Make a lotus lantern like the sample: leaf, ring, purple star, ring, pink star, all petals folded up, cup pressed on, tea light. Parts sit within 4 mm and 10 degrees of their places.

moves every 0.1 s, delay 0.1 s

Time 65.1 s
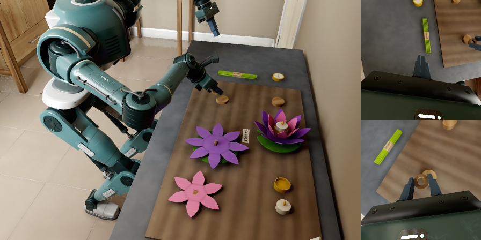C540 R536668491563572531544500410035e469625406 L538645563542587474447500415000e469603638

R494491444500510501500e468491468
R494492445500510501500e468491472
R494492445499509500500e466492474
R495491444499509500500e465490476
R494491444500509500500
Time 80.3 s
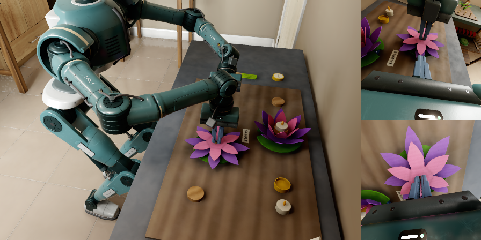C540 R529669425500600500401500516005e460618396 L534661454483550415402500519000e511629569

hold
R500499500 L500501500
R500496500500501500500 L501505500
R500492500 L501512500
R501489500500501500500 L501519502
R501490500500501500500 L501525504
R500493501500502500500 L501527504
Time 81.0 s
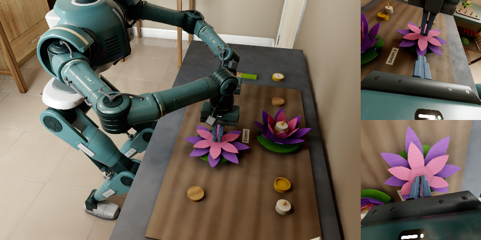C540 R530667425500600500402500518005e460617396 L534667455483550415402500519000e510633569

L500526501
R500498500 L498517493
L497506486
L495495482
L495487481
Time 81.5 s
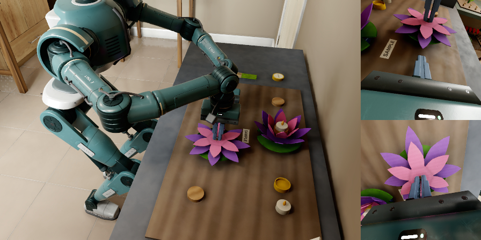C540 R530666425500600500402500519005e460616396 L533676452483550415402500519000e509637564

L495480480
L495476478
L494480476
L493487474
L493495475
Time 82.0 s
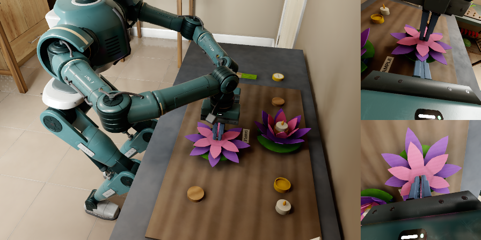C540 R530666425500600500402500519005e460616396 L531667440483550415402500519000e509631554

L494498478
L497500487
L500500498
L503499512
L505499524e508496523
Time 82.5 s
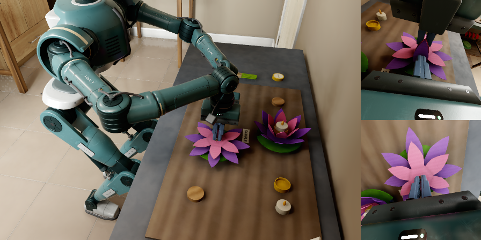C540 R530666425500600500402500519005e460616396 L529666433483550415402500519000e509631550

R500501500 L508500533e508497533
R499504500 L508498534
R499506500 L506490527
R500506500 L503481516
R500504500 L499479501
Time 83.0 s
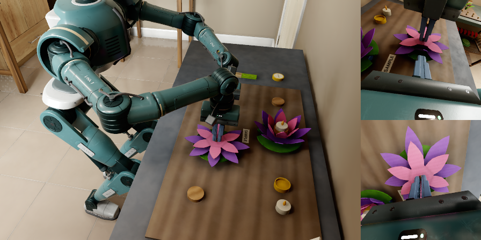C540 R530668425500600500402500519005e460618396 L532663448483550415402500519000e512628564

R500502500 L497483491
R500500500 L496490490
hold
hold
hold
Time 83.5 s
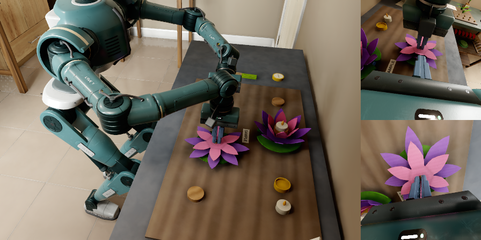C540 R530669425500600500402500519005e460618396 L532657446483550415402500519000e512625562

hold
R500499500500500500519 L498500491
L497502483
R500499499 L497510486
L499519497
R500500499 L501520506
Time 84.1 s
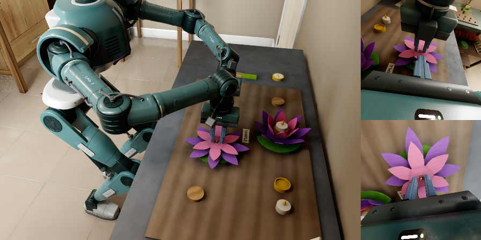C540 R530669425500600500402500519024e460618396 L531660441483550415402500519000e511628557

R499500498 L502515507
R499501498 L500507499
R500502499 L498501489
R500503499 L496496484
R500503500 L497494485
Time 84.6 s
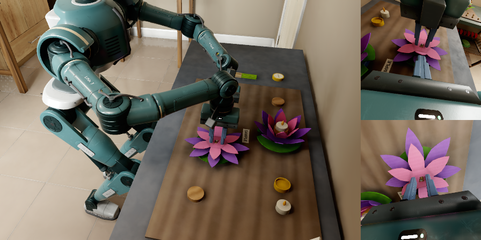C540 R530669424500600500402500519024e460618396 L531664440483550415402500519000e510630555

R500502500 L497495484
R500501500501500500500 L496498482
R500501500504500499500 L495501480
R500501500508500498500 L496504480
R500500500509500498500 L497508483
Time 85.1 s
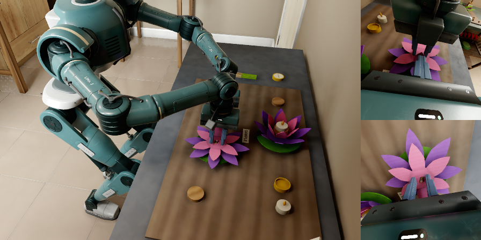C540 R530670424501600504402500519024e458619395 L529663431483550415402500519000e508629545

R500500500508500498500 L498511488
R500501500505500499500 L499508495
L499505500
R500500501497500501497 L501503508
R500499501493498502500 L503500518
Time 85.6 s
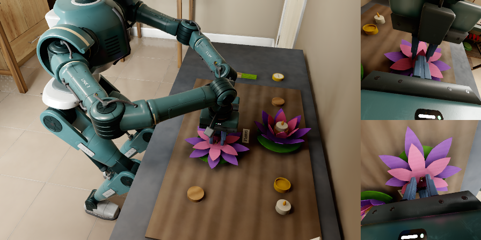C540 R530670424503599513402501519024e457620394 L528666427483549415402500519000e507631543

R500499501491488502500 L506495525
R501498501491476501500 L506489527
R501498501495461500500 L505484525
R501499502499449500493 L505481524
R500500501501443500500 L506487526
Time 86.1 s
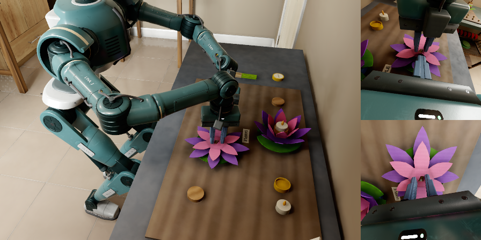C540 R530669424500600500403500477017e460618396 L531661440484550415402500519000e511628557

R500500501501446499485 L506497529
R500500500500465499500 L505505526
L504509518
R500500500500498500500 L502508509
hold
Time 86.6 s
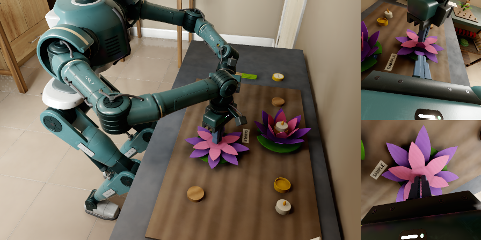C540 R530669425500600500434500425006e460618396 L533661452483550415402500519000e511629568

hold
hold
R500496500500517500500 L515505499
R500492500500536500500 L527511498
R500490500499549500500e501493500 L523519501
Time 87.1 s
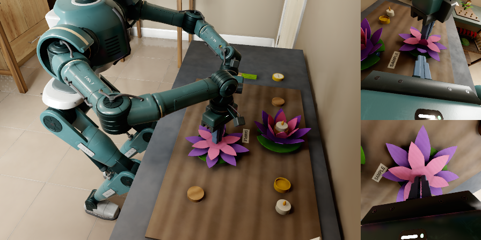C540 R530668425500600500418500443005e460618396 L539664452483550415402500519000e511631564

R500491500499552500500 L509524503
R500493500499550500500 L503527503
R500496500499543500500 L500525500
R500498500500526500500 L497516494
R500498500500510500500 L494506488
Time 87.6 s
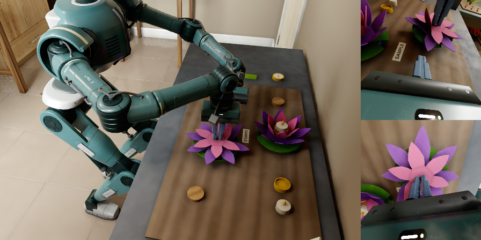C540 R530666425500600500401500516005e460616396 L541676452483550415402500519000e509638561

L491496483
L490488482
L490480482e504482489
L489476480e503481488
L488479478
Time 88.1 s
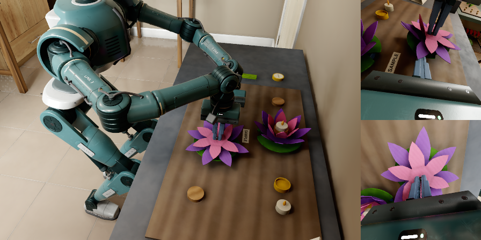C540 R530665424500600500402500518005e460616396 L536669442483550415402500519000e509632555

L487487477
L489495480
L493499487
L497501494
L500501500
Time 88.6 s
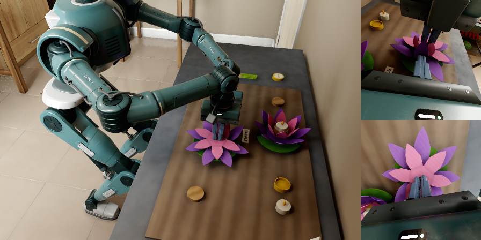C540 R530666424500600500402500518005e460616396 L532666434483550415402500519000e508630548

L503500507
R500499501 L507499515
R500501500 L513499524
R499504500 L515498529
R499506500 L508490527
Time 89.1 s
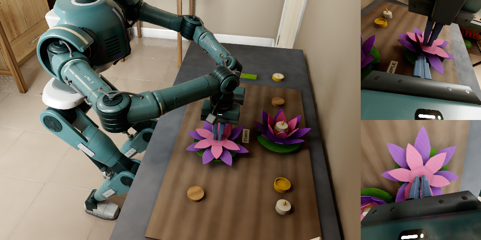C540 R530667424500600500402500518005e460617396 L536665443483550415402500519000e510631556

R500506500 L498481518
R500504500 L488479505
R500502500 L484483496
L487490494
hold
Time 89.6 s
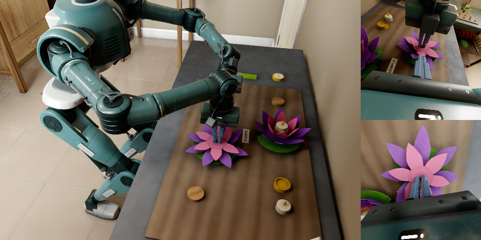C540 R530669425500600500402500518005e460618396 L532657446483550415402500519000e512625562

hold
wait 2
R500501500500501500519 L494505498
R501502501 L489512497
L491520497
R500501500 L497523498
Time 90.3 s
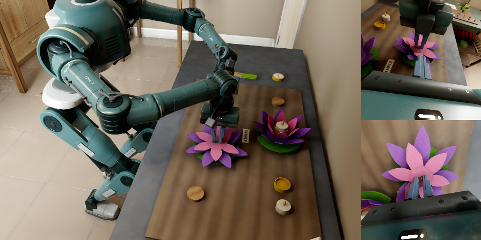C540 R530669425500600500402500519021e460618396 L529660445483550415402500519000e511628562

L500519499
R499500498 L500512498
R499500498 L500504495
R500501498 L499498491
R500503499 L499492487
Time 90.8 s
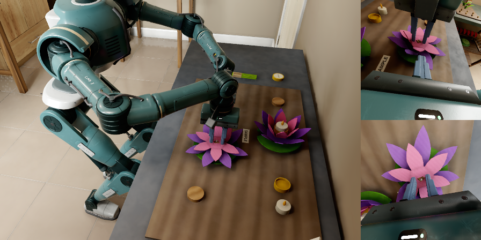C540 R530669424500600500402500519024e460618396 L528667443483550415402500519000e510631559

R500503500 L499488483
L499490480
R500502500501500500500 L499495477
R500502500504500499500 L499500476
R500501500508500498500 L499504478
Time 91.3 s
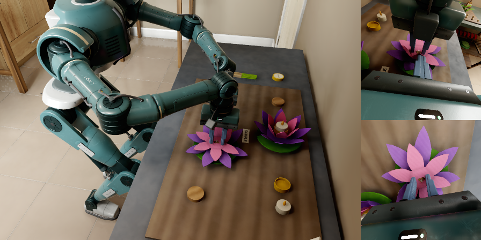C540 R530670424501600501402500519025e459618396 L528663433483550415402500519000e509629548

R500501500510500498500 L499508483
R500501500509501499500 L500510489
L500508494
L500506499
R500501501497499501500 L501504508
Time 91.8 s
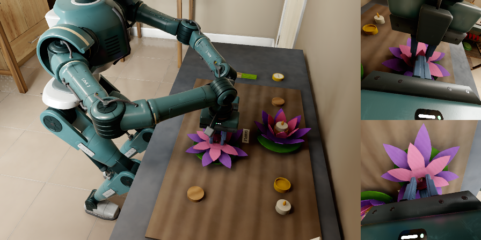C540 R530670424503599513402500520025e456620394 L528665427483549415402500519000e506631542

R500500501493498501500 L502501518
R500499501491488501500 L502495525
R501498502491476501500 L501489528
R501499502495461501500 L501484526
R501500502499449500491 L503481524
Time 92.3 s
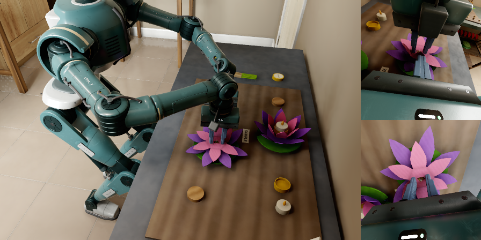C540 R530669424500600501400500496024e460618396 L528663438484550415402500519000e510629556

R500500500501443500500 L505487526
R500500500501446499479 L506497529
R500500500501465500500 L505505525
R500500500500486500500 L503509518e501501516
L502507510e500500510
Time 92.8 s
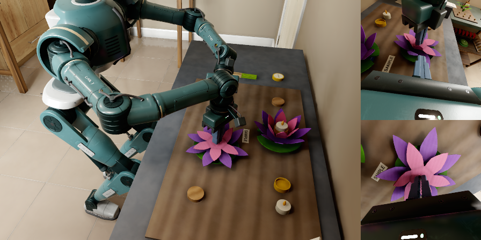C540 R530669425500600500434500425006e460618396 L530660451483550415402500519000e512627568

L501503504e500500504
Le500501500
hold
hold
hold
R500496500500509500500 L505505503
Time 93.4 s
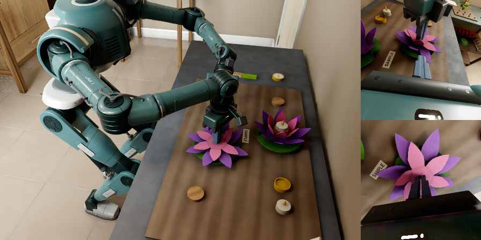C540 R530669425500600500434500424005e460618396 L531662453483550415402500519000e512628569

R500492500500518500500 L509512506
R501490500500525500500e501493500 L508520507
R500491500499527500500 L503525506
R500493500499525500500 L501528503
R500495500499521499500 L500525500
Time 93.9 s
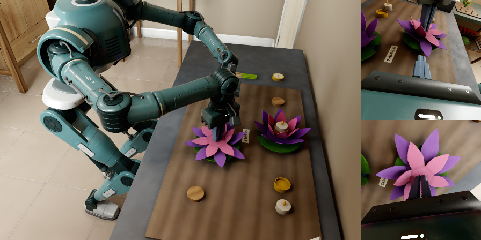C540 R530666425500600500412500453005e460616396 L533670455483550415402500519000e510634569

R500498500500513499500 L498516493
R500499500500505500500 L497505487
L496495482
L496488480
L495480479
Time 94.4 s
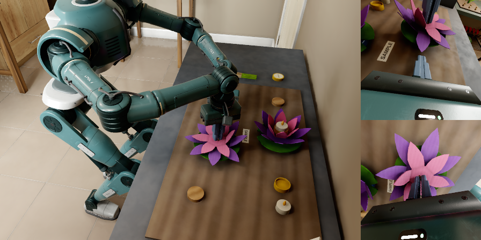C540 R530666425500600500405500468005e460616396 L532675449483550415402500519000e510636563

L494476478
L494479476
L494487475
L494493477
L497499485
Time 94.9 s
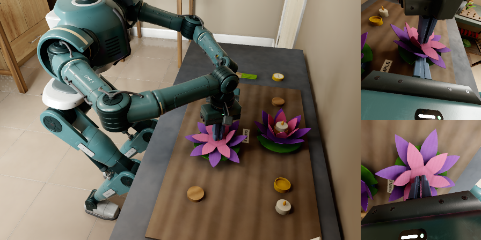C540 R530666424500600500405500468005e460616396 L530666437483550415402500520000e509630552

hold
L499501499
L501500508
L503499516
L506496526
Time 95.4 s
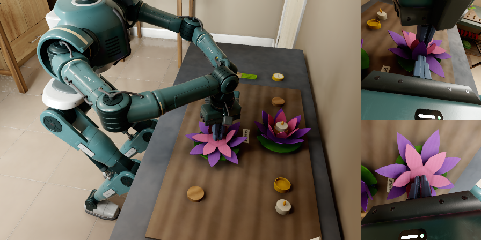C540 R530666425500600500405500468005e460616396 L530666437483550415402500519000e510631554

R500499500500502500500 L505495532
R500499500500509500500 L495497538
R500499500500517500500 L483502537
R499498500499524500500 L485512527
R499498500499528500500 L494522513
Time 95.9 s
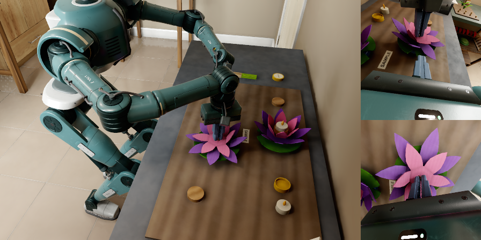C540 R530666425500600500401500484005e460616396 L527665454484550415402500519000e511630573

R500499499500526500500 L499528504
R500499499500522500500 L500526500
R500498500500513500500 L500516493
L500505485
L500495481
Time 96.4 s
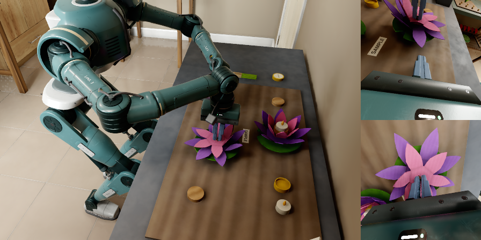C540 R530666425500600500402500521005e460617396 L526676454483550415402500519000e510637570

R500499500500500500500 L500488480e502488480
L501480479e503483480
L501476478e502483480
L500480475e500488475
L500486474e497493474
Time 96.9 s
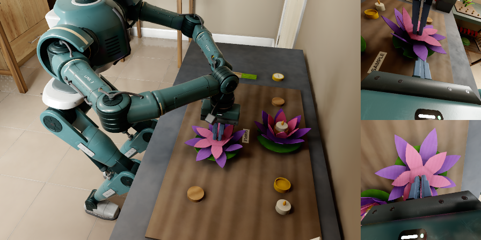C540 R530666424500600500402500521005e460616396 L527668443483550415402500519000e511630558

L500495478
L501499486
L500501494
L500501500
L500500508
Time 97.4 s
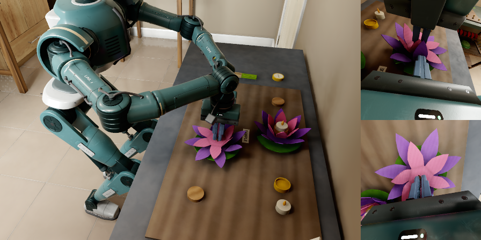C540 R530666425500600500402500521005e460616396 L527666435483550415402500519000e509630552

L500499517
R500501500 L499498527
R500504500 L500498533
R499506500 L504490527
R499506500 L508481516
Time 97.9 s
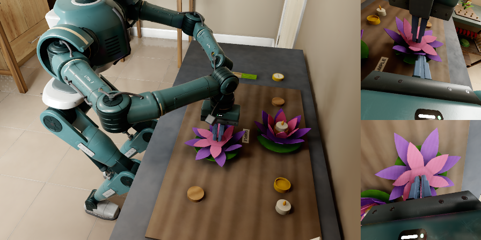C540 R530667425500600500402500521005e460617396 L527665447484550415402500519000e511628565

R499504500 L510478500
R500502500 L511483489
L507490489
L503496495
hold
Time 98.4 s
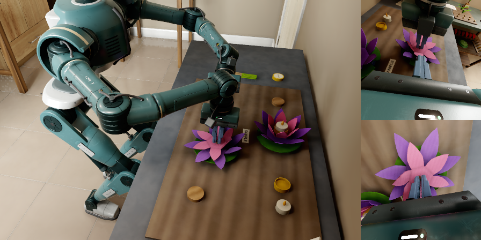C540 R530669425500600500402500521005e460618396 L531657446483550415402500519000e512625562

hold
hold
R501501500500499500519 L504506496
L508513493
R500501500500499500500 L506520493
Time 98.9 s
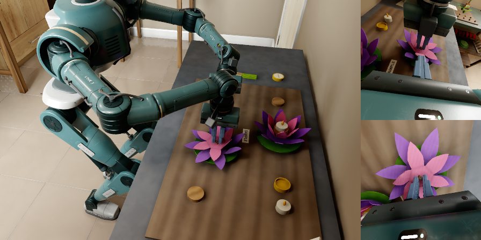C540 R530669425500600500402500520020e460618396 L533659444483550415402500519000e511627559

L502523497
L500519499
R500500499 L500512498
R500501498 L499504495
R500502498 L498498491
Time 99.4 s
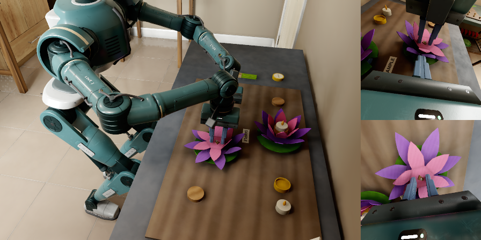C540 R530669424500600500402500519024e460618396 L533667443483550415402500519000e510632557

R500503499 L497492487
R500503499 L495489484
L493491481
L491495479
R499502500504500500500 L491500478
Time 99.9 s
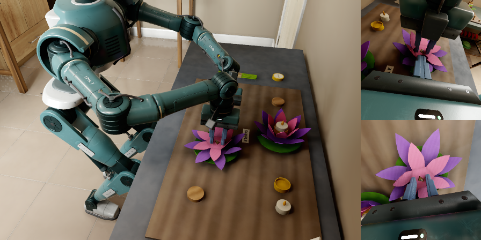C540 R530670424501600500402501519025e460618396 L531663434483550415402500519000e509629549

R499502500508500499500 L492503480
R500502500509500498500 L494508484
R500502500508500498500 L497510489
R500502500505500499500 L499509495
L500506499
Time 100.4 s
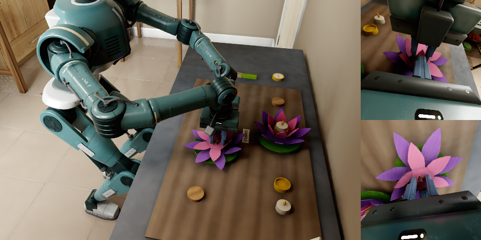C540 R530670424503599512402501519024e456619394 L528665427483549415402500519000e506631542

R500502501497500501500 L501504508
R500501501493498502500 L504502517
R500500501491488502500 L509496524
R500499502492476501500 L511490526
R500498502495461500500 L509483525
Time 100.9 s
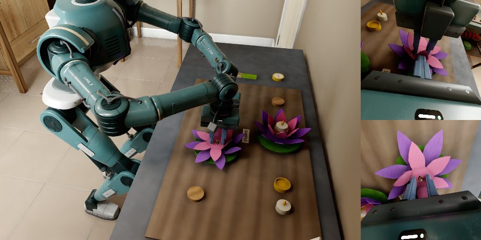C540 R530670424501600502400500502024e459618396 L531664436483550415402500519000e509630551

R501499502499449500491 L505480523
R501500501501443500500 L503486526
R500500500501446500477 L502498530
R500500500500466500500 L502506527
R501500500500486499500 L502509519
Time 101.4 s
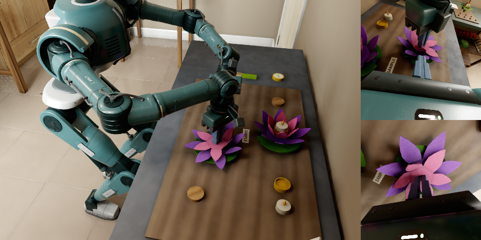C540 R530669425500600500432500426006e460618396 L533660450484550415402500519000e512628565

L502507509
hold
hold
hold
hold
R500496500500514500500 L504500501
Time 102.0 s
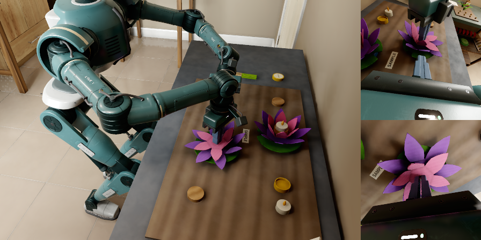C540 R530669425500600500435500424005e460618396 L533662452483550415402500519000e511629567

R500492500500529500500 L507501502
R500490500499538500500 L506506504
R500491500499540500500 L503512505
R501493500499541500500 L502519505e499507501
R500496500500541500500e501496500 L502525505
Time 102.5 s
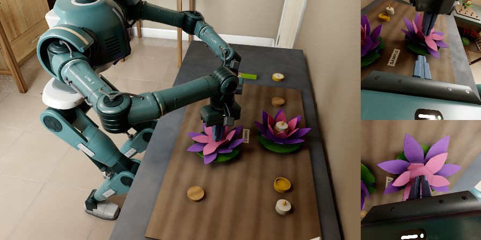C540 R530666425500600500402500478005e460617396 L535666454483550415402500519000e511632568

R500498500500539500500 L501527504
R500498500499534500500 L500525501
R500498500499521500500 L498516493
R500499500500508500500 L496506486
L495495482
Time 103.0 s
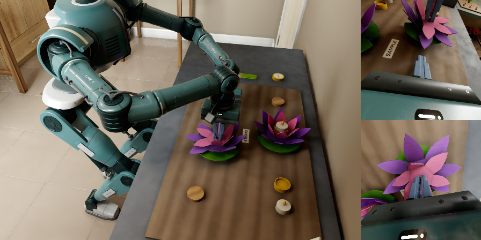C540 R530666425500600500403500525005e460616396 L535676452483550415402500519000e509637564

L494488481
L494480480
L493476479
L492480476
L492487474
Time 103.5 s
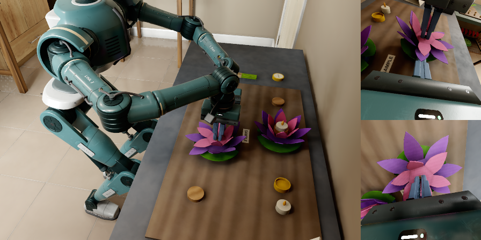C540 R530666425500600500403500525005e460616396 L532667441483550415402500519000e510631556

L492495475
L494499479
L497501488
L499500499
R500498503 L502499511
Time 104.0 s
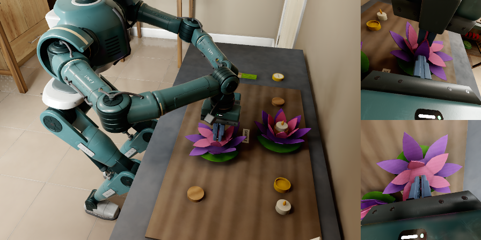C540 R530666424500600500403500525005e460616396 L530666433483550415402500519000e508630548

L506499523
R500501500 L510499532
R500504500 L510498534
R499506500 L506491527
R499506500 L501482516
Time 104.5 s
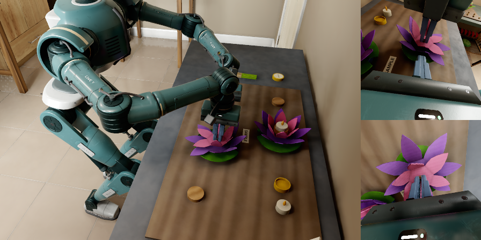C540 R530668425500600500403500525005e460617396 L533664447483550415402500519000e511630562

R500504500 L497478501
R500502500 L495482492
R500500500 L495490491
hold
hold
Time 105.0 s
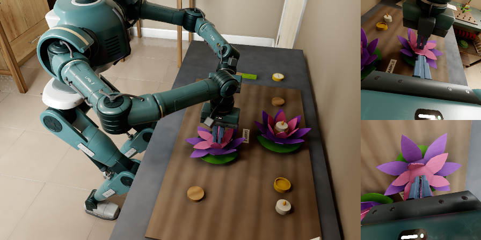C540 R530669425500600500403500525005e460618396 L532657446483550415402500519000e512626562

hold
hold
R500501500500497500519 L498500492
R500500500500494500500 L497501485
L498510488
R500500500 L500519498
